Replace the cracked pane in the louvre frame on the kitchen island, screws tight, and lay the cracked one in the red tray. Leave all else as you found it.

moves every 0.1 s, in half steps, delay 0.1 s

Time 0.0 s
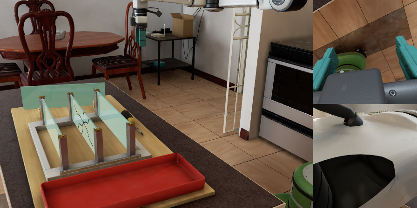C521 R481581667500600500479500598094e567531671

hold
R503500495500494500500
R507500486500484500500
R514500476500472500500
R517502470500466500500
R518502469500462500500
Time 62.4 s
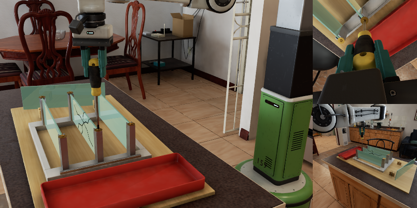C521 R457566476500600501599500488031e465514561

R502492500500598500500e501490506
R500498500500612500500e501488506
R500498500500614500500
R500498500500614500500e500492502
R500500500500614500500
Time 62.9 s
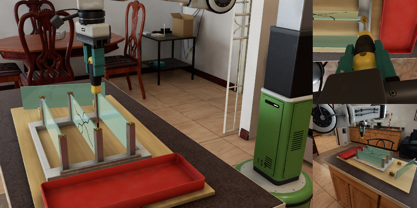C521 R457565476501600500552499414031e465512561

R500498500500614500500e500490502
R500500500500616500500e501486506
R500498500500616500500
R502498502500614500500e501486506
R502498500500614500500
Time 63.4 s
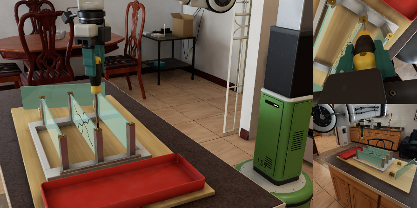C521 R457565476501600499461499408031e465509562

R500498500500616500500e502486500
R500498500500616500500
R500498500500614500500e502486498
R500500500500614500500e504480499
R500500500500616500500
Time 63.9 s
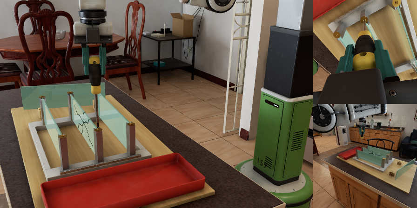C521 R457565476499600499400499497031e466506562

R500498502498616500500e503484496
R500498500498614500500
R500498500500614500500e505484495
R500498500500616498500
R500498502498616500500e505480497
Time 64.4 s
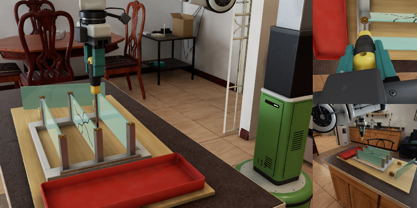C521 R457565476498600500448499585031e467502562

R502500502498608500500
R502506500500576500500
R502512500
R500510500500468500500e498506500
R500504500500416500500e497510504
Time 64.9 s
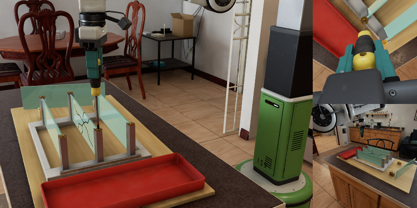C521 R457567476499600500508500600031e468499561

R500502500500390500500
R500502500500384500500e495518505
R500502500500384500500
R500502500500384500500e495518505
R500502500500382500500
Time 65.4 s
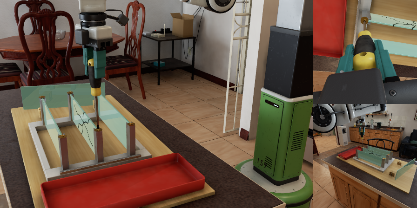C521 R457567476499600499422500562031e467503562

R500502500498382502500e495514505
R500502500498384500500
R500502500500384500500e498514502
R500502500500384502500
R502502500498382502500e497512504
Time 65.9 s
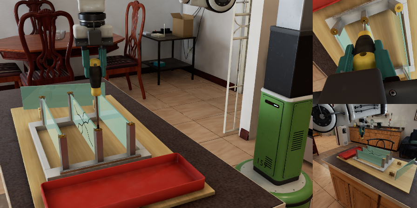C521 R457566476500600499407500463031e466507562

R500502500498382500500
R500502500500384500500e498514498
R500502500500384500500
R500502500498384500500e498510498
R500502500498384500500
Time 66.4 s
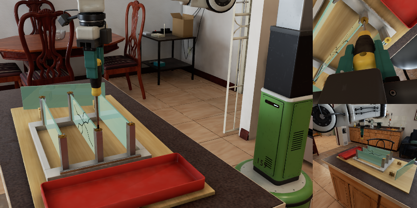C521 R457566476501600500475500403031e465510562

R500502500498384500500e500506502
R500502500498382500500
R500502500498382500500
R500502500498384502500e498510500
R500502500498392500500
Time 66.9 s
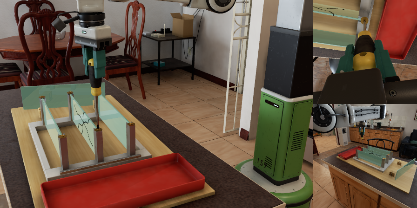C521 R457566476501600501579500438031e465513561

R500502500500430500500
R500502500500472500500
hold
hold
R500496500498516500500
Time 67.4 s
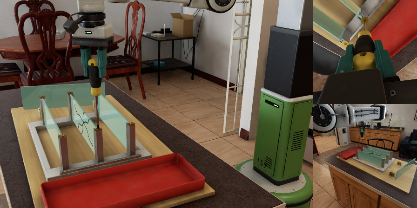C521 R457566476501600501597500475031e465514561

R502488500498536500500e500488502
R502488500500568500500e501482504
R500492500500598500500e500486498
R500498500500612500500e500492500
R500498500500614500500
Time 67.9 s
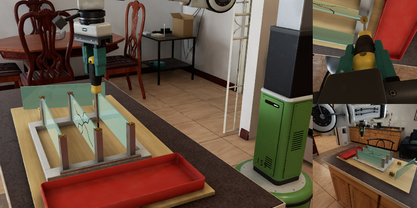C521 R457565476501600500568499427031e465511561

R500498500500614500500e500490500
R500498500500616500500
R500500500500616500500e501486504
R500500500500614500500
R500498500500614500500e502484500
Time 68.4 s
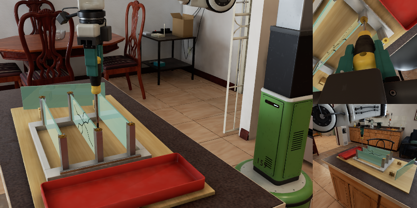C521 R457565476501600499471499404031e465509562

R500498500500616500500
R500498502500616500500e502484500
R500500502500614498500
R500498500500614498500e504484501
R500498500500616500500
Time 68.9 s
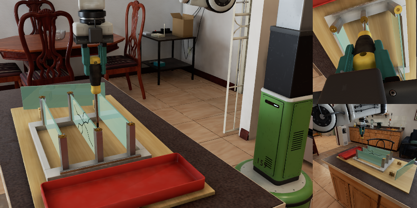C521 R457565476500600499403500477031e466506562

R502498500500616500500e504480499
R502500500500614500500
R500498500500614500500e505482497
R500498500500616500500
R500498500500616500500e507478497
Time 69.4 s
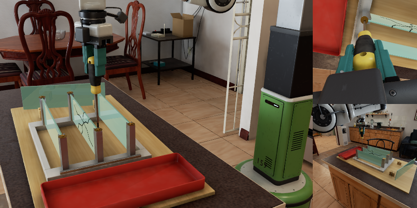C521 R457565476499600499431499573031e467501562

R502498500500614500500
R500498500500614500500e509476497
R500500500498608500500
R500506502500576500500
R502512502500532500500
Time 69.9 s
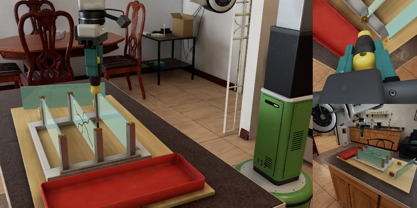C521 R457565476499600500524500597031e469496561

R500510500500470500500
R500504500500416500500e495514503
R500502500500390500500
R500502500500384500500e495516507
R500502500500382500500
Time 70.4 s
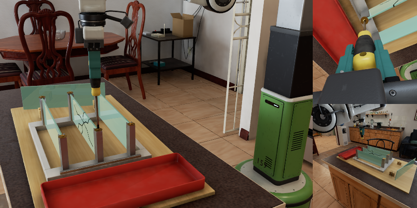C521 R457566476499600500473500596031e468499561

R500502500500382500500e495518507
R500502500500382502500
R500502500500382502500e495518505
R500502500500384500500
R500502500500384500500e496518501
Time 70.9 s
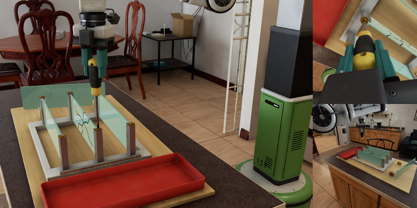C521 R457566476499600499403499525031e466503562

R500502500498382500500
R500502500498382500500e497512506
R500502500498382500500
R500502500500382502500e498514502
R500502500500384502500
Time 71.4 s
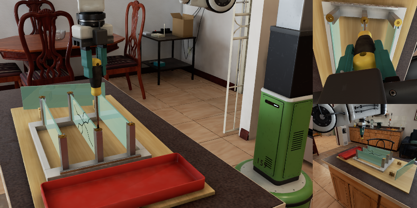C521 R457566476501600499430500428031e466507562

R500502500498384500500e498512500
R500502500498382500500
R500502500498382500500e498512498
R500502500500382500500
R500502500498382500500e500508502
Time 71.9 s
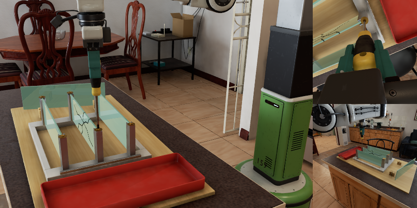C521 R457566476501600500527500404031e465510562

R502502500498382500500
R500502500498390500500
R500502500500430500500e500506502
R500502500500472500500
hold
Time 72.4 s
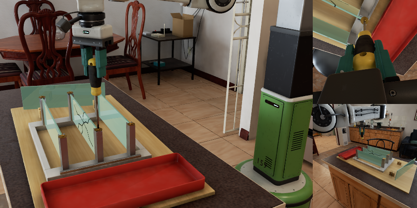C521 R457566476501600501589500454031e465512561

hold
R500494500498514500500
R502488500498534500500
R502488500500568500500e501486504
R500494500500598500500e501484504
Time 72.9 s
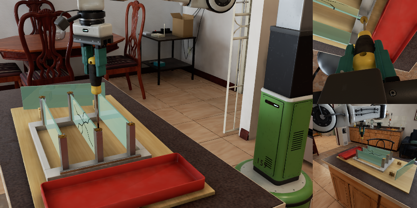C521 R457565476501600500580499440031e465512561

R498498500500612500500
R500498500500614500500e500492500
R502498500500614500500
R500498500500614500500e501486504
R500500500500616500500
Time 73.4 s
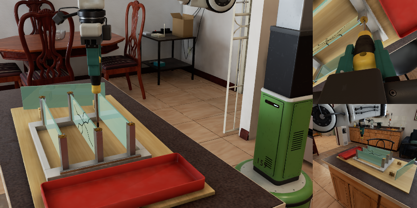C521 R457565476501600499492499400031e465509562

R500498500500616500500e502484500
R500498500500614500500
R500498500500614498500e504480501
R500500500500616498500
R500498500500616500500
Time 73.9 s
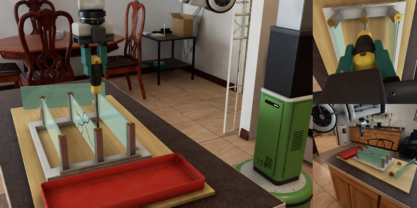C521 R457565476500600499410500457031e466505562

R502498500500614500500e504482501
R500498502500614500500
R500498502500616500500e504480499
R500500500500616500500
R500498500500614500500e507480495
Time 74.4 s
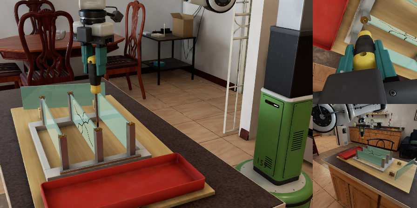C521 R457565476499600499418499557031e467501562

R500498500500614500500
R502498500498616500500e507478495
R502498500498616500500
R502498502500614500500e509474495
R500500500500608500500
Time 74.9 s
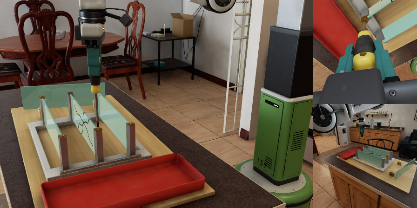C521 R457565476499600500508500600031e469496561

R500506500500576500500
R500512502
R500510502500468500500e498506502
R500504500500416500500e495512503
R500502500500390500500
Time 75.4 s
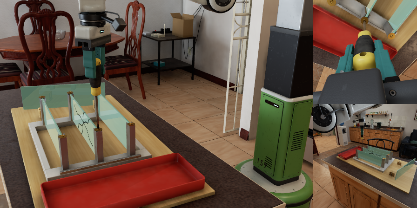C521 R457566476499600501533500594031e469494560

R500502500500384500500
R500502500500384500500e493520507
R500502500500384500500
R500502500500384500500e493522505
R500502500500384500500e495518505
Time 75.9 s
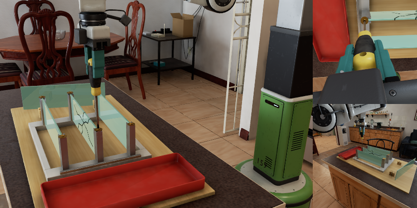C521 R457566476499600500444500583031e468499561

R500502500500384502500
R500502500500384502500e495518505
R500502500500382500500
R500502500500382500500e496520501
R500502500498384500500e497512506
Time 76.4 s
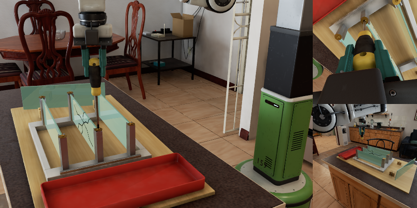C521 R457566476500600499400500493031e466504562

R500502500498384500500
R500502500500384502500
R502502500500384502500e498514502
R500502500498384500500
R500502500498384500500e498512500
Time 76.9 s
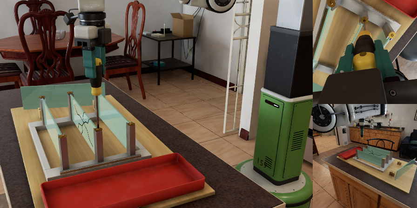C521 R457566476501600499465500406031e466508562

R500502500500384500500
R500502500500384502500e499512496
R500502500498384500500
R500502500498390500500e498508498
R500502500498430500500
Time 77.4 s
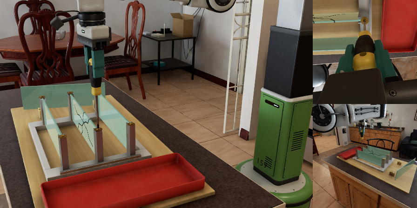C521 R457566476501600500563500423031e465511561

R500502500500472500500
hold
hold
R502494500498516500500
R502488500498536500500
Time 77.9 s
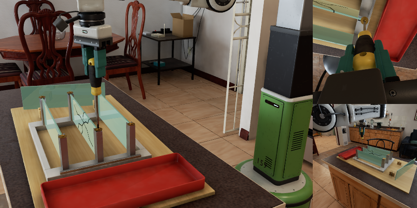C521 R457566476501600501578500437031e465511561

R500488500500568500500e502486500
R500494500500598500500e502484500
R500498498500612500500
R500498500500614500500e501486504
R500500500500614500500
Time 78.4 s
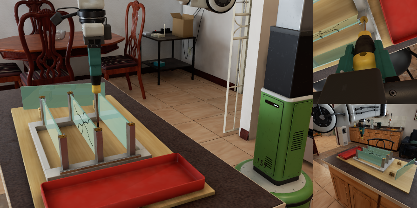C521 R457565476501600499513499401031e466509562

R500498500500616500500e502486502
R500498500500616498500
R500498500500614498500e502486500
R500500502500614500500
R500498502500616500500e504478503
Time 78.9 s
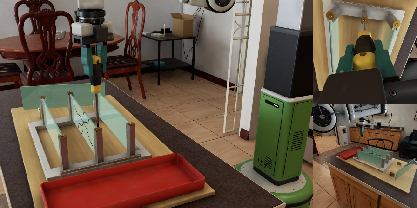C521 R457565476501600498421500439031e466506562

R500498500500616500500
R500498500500614500500e505480497
R500498500500614500500
R500498500500616500500e507478497
R500500500500616500500
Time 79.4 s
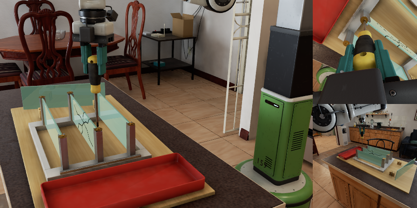C521 R457565476499600499408499538031e467501562

R502498500500614500500e507480497
R502498500498614500500
R500498500498614500500e507478495
R500498502500616498500
R502498500500616500500e510478492
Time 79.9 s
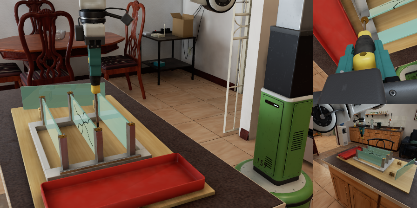C521 R457565476498600500487500599031e469496561

R502498502500614500500e512474492
R500500500500608500500
R500506500500576500500
R500512500
R500508500500468500500e497506504
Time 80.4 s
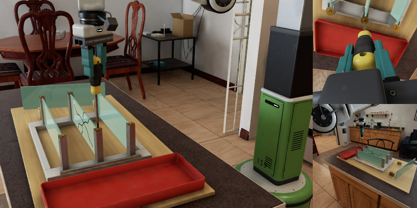C521 R457566476499600501566500575031e471491559

R500504500500416500500e493514505
R500502500500390500500
R500502500500386500500e490524510
R500502500498384500500
R500502500498384500500e492518511
